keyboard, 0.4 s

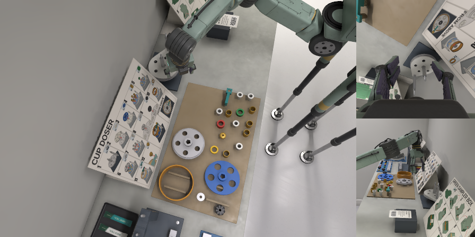R -49 763 518, -8 96 28, -95 1 -30, 77. Base. Camera 961, -6 92 38, 100 7 0

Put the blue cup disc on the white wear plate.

> d42 f17 s101 k7 x33
